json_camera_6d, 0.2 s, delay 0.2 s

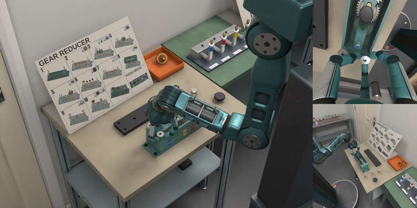R 13 105 1520, 2 71 70, 47 61 -63, 27, tips 0 -21 152, 19 11 152, -19 11 152. Base. Camera 1243, -1 -71 -71
{"arm": {"position": [0.013, 0.105, 1.520], "rotation": [0.881, -0.343, 0.327, 0.473, 0.614, -0.632], "gripper": 0.027, "thumb": [0.000, -0.021, 0.152], "index": [0.019, 0.011, 0.152], "middle": [-0.019, 0.011, 0.152]}, "base": [0.000, 0.000, 0.000]}

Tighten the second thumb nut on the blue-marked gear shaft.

{"arm": {"position": [0.013, 0.105, 1.520], "rotation": [0.928, -0.269, 0.256, 0.371, 0.652, -0.662], "gripper": 0.006, "thumb": [0.000, -0.012, 0.148], "index": [0.007, 0.004, 0.146], "middle": [-0.007, 0.004, 0.146]}, "base": [0.000, 0.000, 0.000]}
